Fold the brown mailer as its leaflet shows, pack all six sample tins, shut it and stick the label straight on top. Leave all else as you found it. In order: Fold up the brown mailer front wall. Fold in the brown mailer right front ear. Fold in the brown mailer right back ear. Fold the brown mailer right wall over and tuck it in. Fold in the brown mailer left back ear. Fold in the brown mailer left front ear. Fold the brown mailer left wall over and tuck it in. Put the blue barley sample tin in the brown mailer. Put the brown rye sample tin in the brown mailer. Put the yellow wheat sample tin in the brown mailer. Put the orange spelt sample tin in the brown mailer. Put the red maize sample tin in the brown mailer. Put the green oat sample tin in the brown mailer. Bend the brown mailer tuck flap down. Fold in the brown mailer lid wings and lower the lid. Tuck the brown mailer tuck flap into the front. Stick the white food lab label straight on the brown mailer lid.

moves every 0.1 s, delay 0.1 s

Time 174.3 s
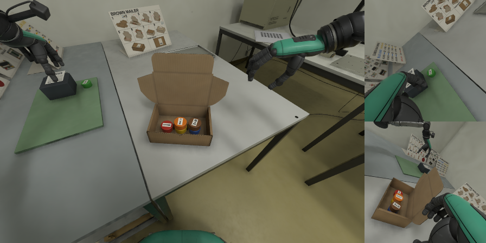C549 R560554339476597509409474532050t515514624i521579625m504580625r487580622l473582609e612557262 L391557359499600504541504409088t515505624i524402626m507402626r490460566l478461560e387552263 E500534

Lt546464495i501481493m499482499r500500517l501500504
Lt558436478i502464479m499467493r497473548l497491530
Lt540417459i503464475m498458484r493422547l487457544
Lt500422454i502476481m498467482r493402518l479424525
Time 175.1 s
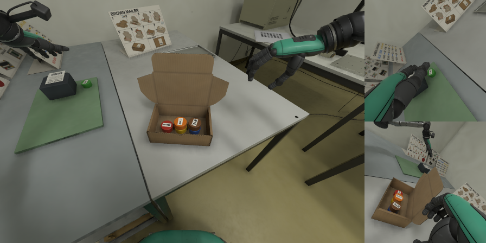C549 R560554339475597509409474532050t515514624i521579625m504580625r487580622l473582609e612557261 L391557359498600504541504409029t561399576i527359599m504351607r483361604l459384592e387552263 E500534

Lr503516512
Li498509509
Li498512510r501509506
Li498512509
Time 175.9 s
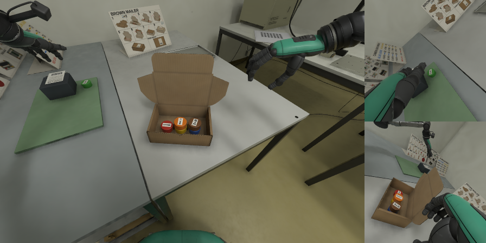C549 R560554339475597509409474532050t515514624i521579625m504580625r487580622l473582609e612557261 L391557359498600504541504409020t555397576i523377615m504346602r485376615l461379587e387552263 E500534

hold
R500502500 L500502500
R500508501e499510502 L500509501e501510502
R500516501499500500500e498522505 L500517501e502522505
R500525501e498532507 L501526502499500500500e502532507
R500528502e499535506 L500529502e501535507
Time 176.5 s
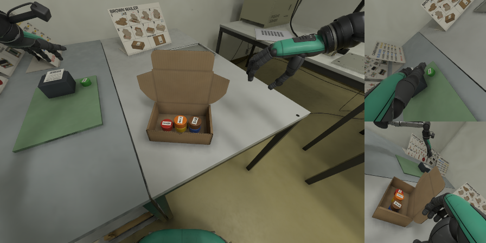C549 R560555338476597508409474532050t515514624i521579625m504580625r487580622l473582609e612558261 L391558358498600504541504409020t555397576i523377615m504346602r485376615l461379587e387553262 E500534

R500528501e499535506 L500529501499500500500e501535507
R500524500e500532506 L500523500e500532507
R500521500500500500500e501530506 L500520499e499529507
R500520500e501529507 L500520500e499529507
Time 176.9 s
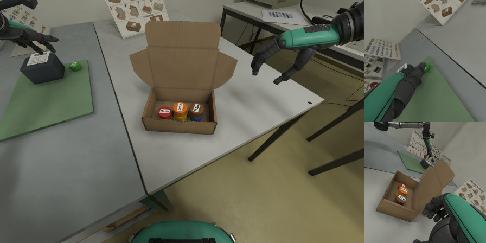C553 R559554332476597508409474532050t515514624i521579625m504580625r487580622l473582609e611559257 L391557352498600502541503409020t555397576i523377615m504346602r485376615l461379587e387555258 E500534

R500520500e501529507 L499520500e499529507
R500519500e502528507 L500519500e499529508
R500519499e502529507 L500519499e499530508
R501518499e502529508 L500518499e499530509
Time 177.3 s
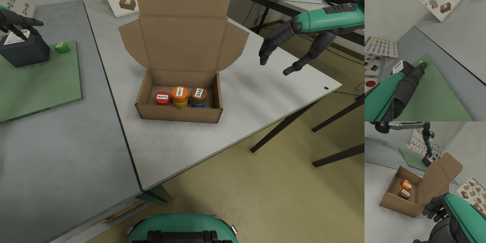C557 R559549326476597508409475532050t515514624i521579625m504580625r487580622l473582609e612558253 L391552346498600503541503409020t555397576i523377615m504346602r485376615l461379587e387554254 E500534

R501518499e501530508 L500518499e499530509
R500516499e501529509 L500516499e499529510
R499512498e502527511 L500511499501500500500e500527512
R500504498501500500500e501518509 L500503498e501519510
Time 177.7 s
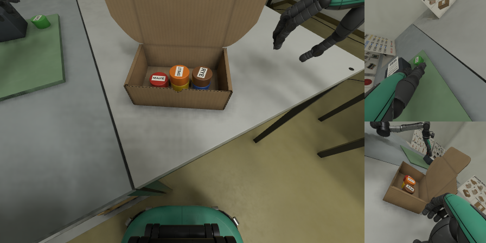C561 R559542319476597508409475532050t515514624i521579625m504580625r487580622l473582609e613556250 L391546339498600503541503409020t555397576i523377615m504346602r485376615l461379587e386552251 E500534

R501498498 L500498498e501508506
R499500499500500500500 L499500499
L498504499
hold
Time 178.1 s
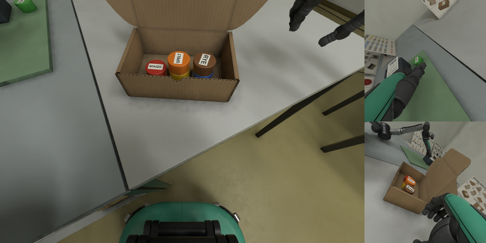C563 R560537315476597509409474532050t515514624i521579625m504580625r487580622l473582609e613554250 L391541336498600504541504409020t555397576i523377615m504346602r485376615l461379587e386550251 E500534

hold
R500500500
hold
Le494495497
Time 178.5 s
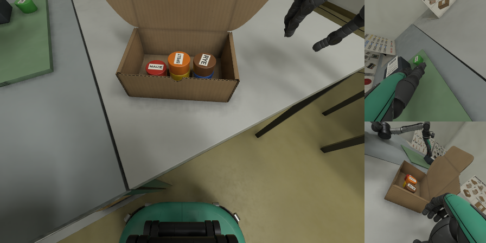C563 R559538316476597508409474532050t515514624i521579625m504580625r487580622l473582609e613554249 L391541336498600504541504409020t555397576i523377615m504346602r485376615l461379587e386550250 E500534

Le488486491
Le485480487
Le485476485
Le487477486
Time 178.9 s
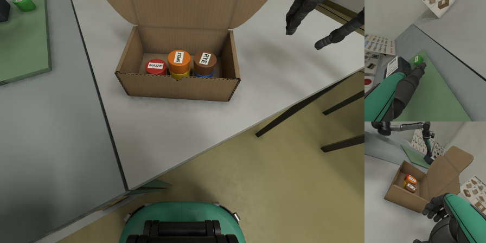C563 R559537315476597508409474532050t515514624i521579625m504580625r487580622l473582609e613554249 L391541336498600503541504409020t555397576i523377615m504346602r485376615l461379587e382545247 E500534

Le490481489
hold
hold
hold
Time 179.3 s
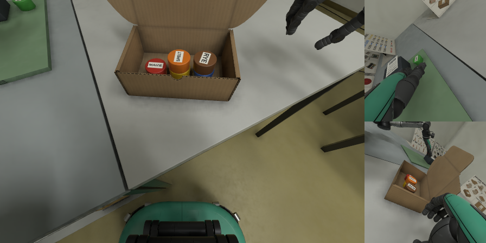C563 R559537315476597508409474532050t515514624i521579625m504580625r487580622l473582609e613554249 L391540335498600503541504409020t555397576i523377615m504346602r485376615l461379587e378537243 E500534

hold
Le499496498
Le496490495
Le495485493
Le495486493
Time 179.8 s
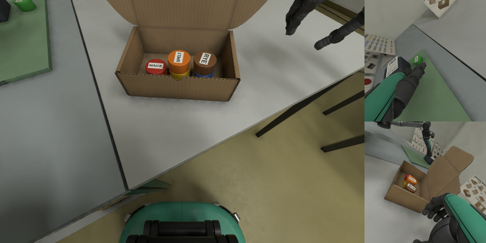C563 R559537315476597508409474532050t515514624i521579625m504580625r487580622l473582609e613554249 L391540336498600503541504409020t555397576i523377615m504346602r485376615l461379587e378535242 E500534

Le496486494
hold
hold
hold
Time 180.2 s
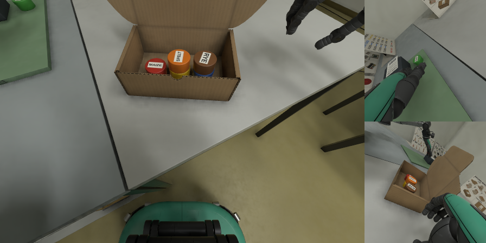C563 R559537315476597508409474532050t515514624i521579625m504580625r487580622l473582609e613554249 L391540336498600503541504409020t555397576i523377615m504346602r485376615l461379587e376530239 E500534

hold
L491505520502500501500
L482510541504499502500
L478514551504499502500
L478513551505500502500e517505531
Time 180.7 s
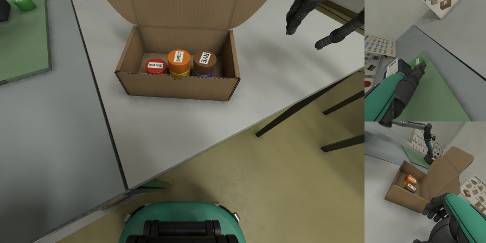C563 R559537315476597508409474532050t515514624i521579625m504580625r487580622l473582609e613554250 L387542344497600506541506409020t555397576i523377615m504346602r485376615l461379587e378533245 E500534

L478512550505500503500
L478511550506500503500
L478513551506500503500
L478514550506499503500
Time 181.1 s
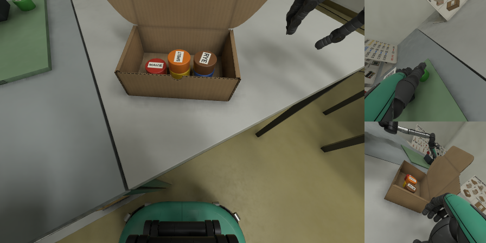C563 R559537315476597508409474532050t515514624i521579625m504580625r487580622l473582609e613554250 L377547365495599511541512410020t555397576i523377615m504346602r485376615l461379587e387534259 E500534

L481514544505499503500
L484515537505500503500
L490518524
L495521510
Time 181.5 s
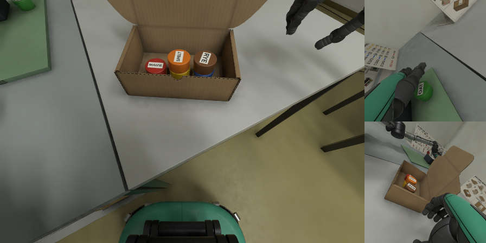C563 R559537315476597508409474532050t515514624i521579625m504580625r487580622l473582609e613554249 L369554383493598516541518411020t555397576i523377615m504346602r485376615l461379587e401530273 E500534

L498519501501499501500
L500515497499499500500
L503506494496500498500
L505498491493500496500
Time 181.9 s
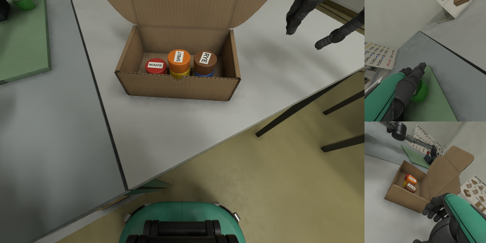C563 R559537315476597508409474532050t515514624i521579625m504580625r487580622l473582609e613554249 L368562385492598517541519411020t555397576i523377615m504346602r485376615l461379587e403532275 E500534

L508494484492500496500i499505503
L512494477492500497500i499507505
L513497472495500498500i499504503
L515498471497500498500i499503502e472513473
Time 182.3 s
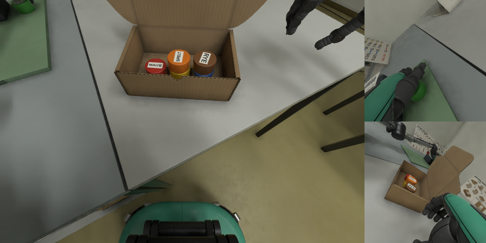C563 R559537315476597508409474532050t515514624i521579625m504580625r487580622l473582609e613554249 L371560379496600507542508409019t555397576i523380617m504346602r485376615l461379587e401532272 E500534

L515499470i500496498
L516499469499501499500i500492495r501501500
L516500469i501494496
L516500470i500498499
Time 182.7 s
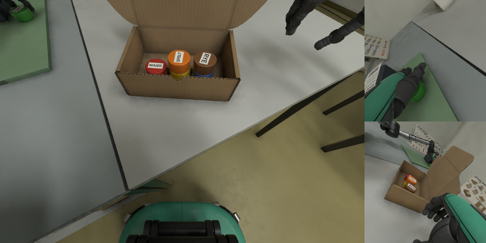C563 R559538315476597508409474532050t515514624i521579625m504580625r487580622l473582609e613554249 L378560367497600505542506409019t555397576i523378616m504346602r485376615l461379587e389538261 E500534

L516500470i500502501
L515499470
L514499472499501499500i500502502
L513500475
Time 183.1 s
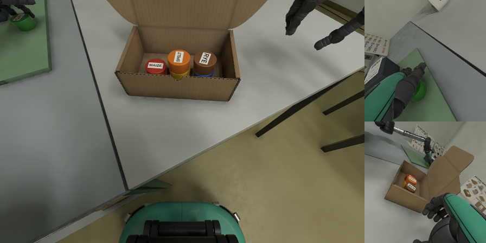C563 R559538315476597508409474532050t515514624i521579625m504580625r487580622l473582609e613554249 L385560355497600505541506409020t555397576i523377616m504346602r486377615l461379587e382539249 E500534

L512500478
L510500480
L510500480i500495497r499500500
L510500480i500493495
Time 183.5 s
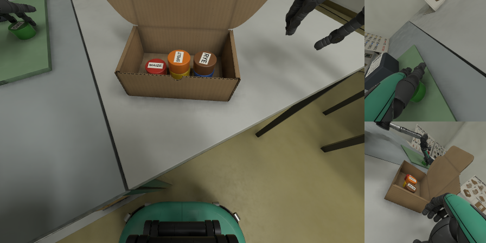C563 R559538315476597508409474532050t515514624i521579625m504580625r487580622l473582609e613554249 L390560345497600505540506409019t555397576i523379617m504346602r486377615l461379587e378537241 E500534

L510499481i500493495r499500501
L509499482i500499499r500500501
L505495490i500501501r501501501
L500490500i500502501r502502501
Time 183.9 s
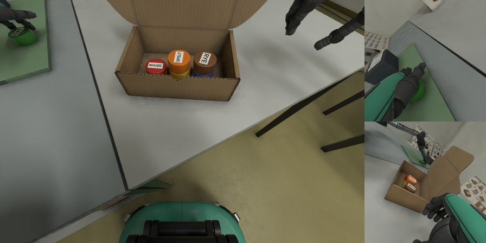C563 R559538315476597508409474532050t515514624i521579625m504580625r487580622l473582609e613554249 L394560337497600505540506409021t555397576i523375615m504346602r485375615l461379587e375534235 E500534

L498490505
L499495503500501500500r500500499
hold
hold
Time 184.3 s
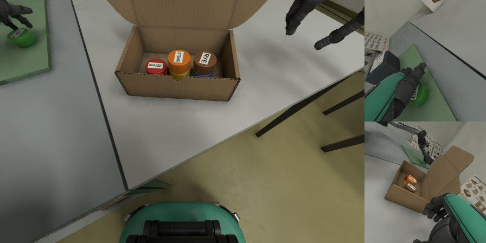C563 R559538315476597508409474532050t515514624i521579625m504580625r487580622l473582609e613554249 L394557338498600504540505408020t555397576i523378616m504346602r486377615l461379587e375534236 E500534

hold
L500500500
hold
L499500500
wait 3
L500487500e500496502
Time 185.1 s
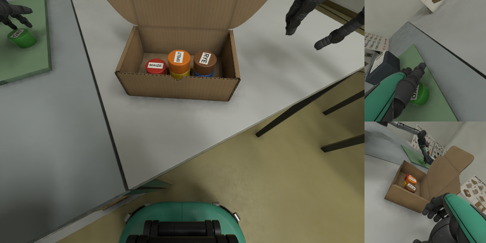C563 R559538315476597508409474532050t515514624i521579625m504580625r487580622l473582609e613554249 L393557338497600505540505408020t555397576i523377616m504346602r486377614l461379587e375534236 E500534

L499475501501501500500
L496468505503503501500
L492469510505506502500
L487472515507508502500
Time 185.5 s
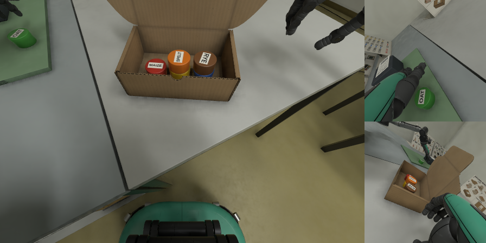C563 R559537315476597508409474532050t515514624i521579625m504580625r487580622l473582609e613554249 L393549339497600507538507408020t555397576i523377616m504346602r486377614l461379587e376533238 E500534

L486476517508508502500
L491485511506506502500
L497495504
L499499500501500500500
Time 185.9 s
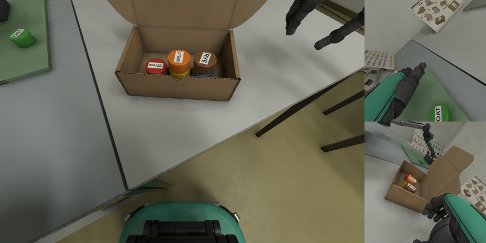C563 R559538315476597508409474532050t515514624i521579625m504580625r487580622l473582609e613554249 L388539345495599516528516405020t555397576i523377616m504346602r486377614l461379587e376532240 E500534

L500500500
hold
Lt510508505i500502502m500503503r500501501
Lt521534522i501508505m501513512r500519506l501508507
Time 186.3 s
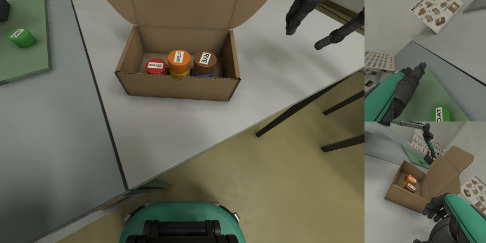C563 R559538315476597508409474532050t515514624i521579625m504580625r487580622l473582609e613554249 L388539345495598517528517406020t556397576i523377616m504346602r486377614l461379587e376532240 E500534

Lt511565539i501513507m501526518r502565496l506542517
Lt476589544i501514507m502539519r504580465l515575498
Lt443586528i500510504m501535512r504558450l516571469
Lt448556511i500505502r503522456l507541458
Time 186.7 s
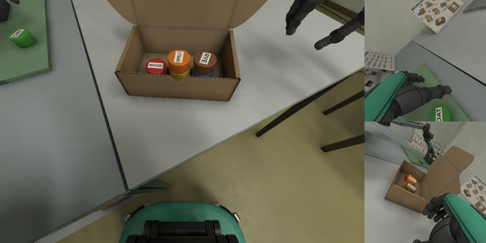C563 R559537315476597508409474532050t515514624i521579625m504580625r487580622l473582609e613554249 L388539345495598517528517406069t560470620i524391623m506379622r489451599l473437599e376532240 E500534

Lt468529499r501503480l505511472
Lt490511497r500500493l505500493
Lt496504498r500500497l502500497
R500496499 L500496499
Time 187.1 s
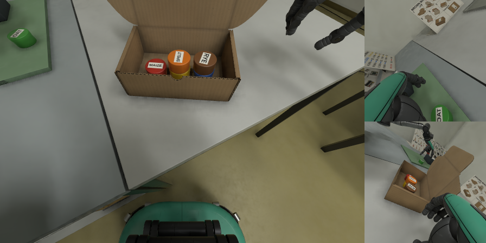C563 R559537315476597508409474532050t515514624i521579625m504580625r487580622l473582609e613554249 L388539345495598517528517406096t517512623i524394624m506394625r490460567l478462563e376532239 E500534

R500489499e499490498 L500488499e502495500
R500481498501500500500e498481496 L500480498501500500500l500500499e504488500
R500475497e496474494 L500474497e506483499
R499473497501500500500e495472495 L500473497e507481501
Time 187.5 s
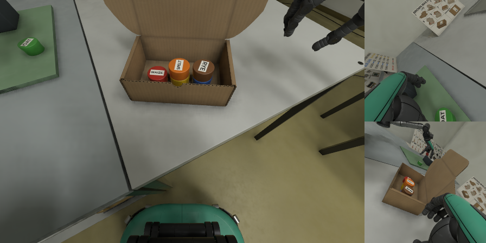C562 R559538318476597509409474532050t515514624i521579625m504580625r487580622l473582609e613556252 L388539347495598518528518406096t515512623i524394624m506394625r490460566l479461560e377536242 E500534

R499471499e495470497 L500471500500500500500e508479502
R500475500e496472496 L500475500e507479501
R500479500e496474495 L501478500e506480499
R500481500e496475494 L500481500e506480498
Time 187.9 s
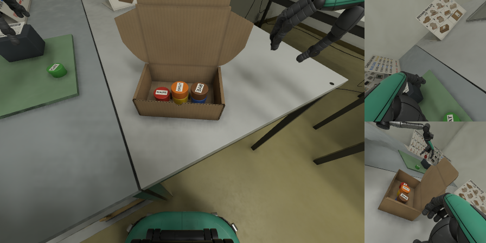C557 R559541324475596509409474532050t515514624i521579625m504580625r487580622l473582609e611559257 L388542354496598518528518406096t515512623i524394624m506394625r490460566l479461560e380542250 E500534

R500480500e496474494 L500480500e506479497
R500479500e495474495 L500480500e506479498
R500479500e495474495 L500479500e506479498
R500480500e495475495 L500480500e506479498
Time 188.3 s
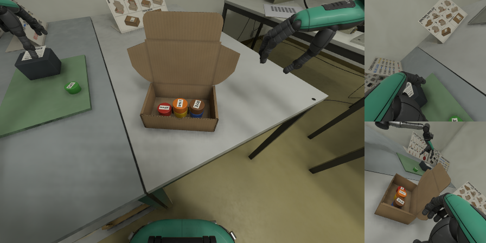C553 R559546330475596509409474532050t515514624i521579625m504580625r487580622l473582609e609561261 L388547360496598518528518406096t515512623i524394624m506394625r490460566l479461560e383547256 E500534

R500481500e496475495 L501481500e506479498
R500481500e496475496 L500481500e507480499
R500481500e495476496 L500482500e507481499
R500481500500500499500e494476497 L500482501e508481499
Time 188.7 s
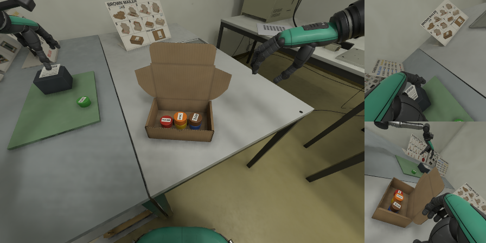C550 R559550337475596509409474532050t515514624i521579625m504580625r487580622l473582609e607564265 L388552366496598518528518406096t515512623i524394624m506394625r490460566l479461560e385551261 E500534

R499483500499500499500e494476496 L501483501e509481500
R499486501e495477495 L500487501499500500500e509482499
R500492501e496484495 L500493500e508488499
R501499501 L501500501e505497500
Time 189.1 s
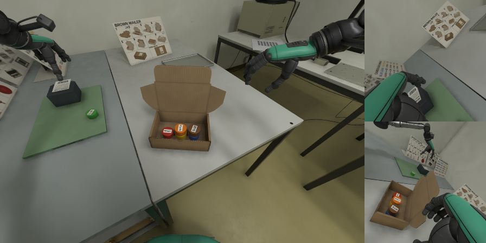C546 R559556343476597508409475532050t515514624i521579625m504580625r487580622l473582609e604566269 L388558373496599517528517405096t515512623i524394624m506394625r490460566l479461560e389555267 E500534

L500502501e502502501
L500500501
R500497500500500500500
R500497499
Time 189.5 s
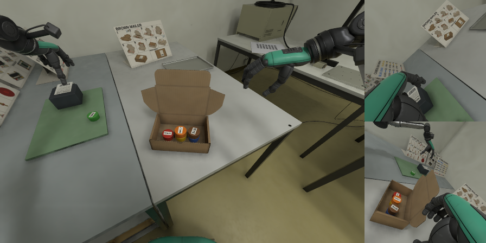C546 R560558343476597508409475533050t515514624i521579625m504580625r487580622l473582609e604566268 L388560373496599516527517405096t515512623i524394624m506394625r490460566l479461560e390556267 E500534

hold
hold
hold
hold
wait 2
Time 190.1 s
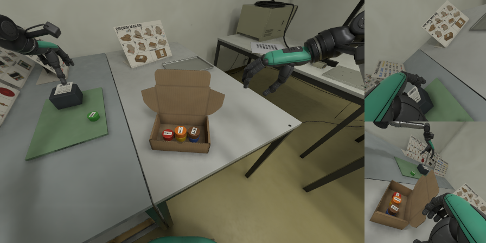C546 R560558343476597508409475533050t515514624i521579625m504580625r487580622l473582609e604566268 L388559373496599517528517405096t515512623i524394624m506394625r490460566l479461560e390556267 E500534

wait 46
R500500500 L500501500
R500507500e498509502 L500508500499500500500e504512504
R500516501499500500500e497520505 L500517501e507527508
R500524502e498529507 L501525502e507537510
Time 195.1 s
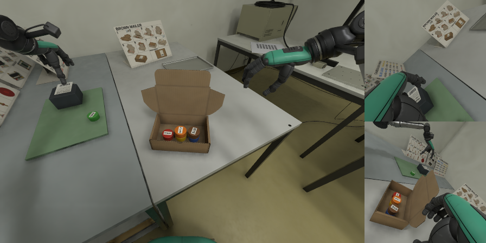C546 R560558343476597508409475532050t515514624i521579625m504580625r487580622l473582609e604566269 L388560373496599517528517405096t515512623i524394624m506394625r490460566l479461560e391556268 E500534

R500522502e500529507 L500522502e505537510
R500514500e501523505 L500513499e505530509
R500502497501500500500e501512503 L500501497e505518507
L500495497501500501500e504506503
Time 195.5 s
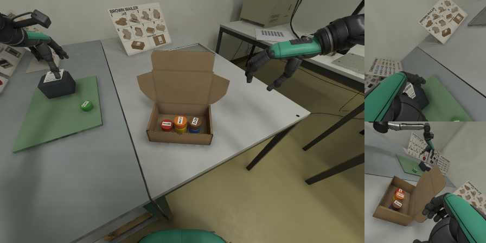C549 R559556338476597507409475533050t515514624i521579625m504580625r487580622l473582609e603566265 L388558368496599515528516405096t515512623i524394624m506394625r490460566l479461560e393560266 E500534

hold
L500500500500500500500
hold
hold
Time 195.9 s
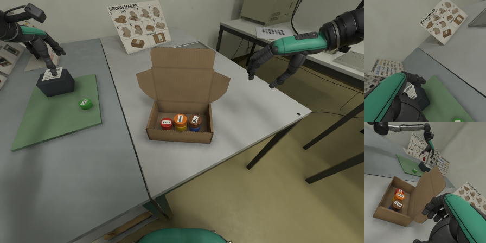C549 R559554338476597508409475532050t515514624i521579625m504580625r487580622l473582609e603566266 L388556368495599517527517405096t515512623i524394624m506394625r490460566l479461560e394561267 E500534

hold
L500500499
L499503499500503500500t500493502i500508501m500506500
L498510500499510500500
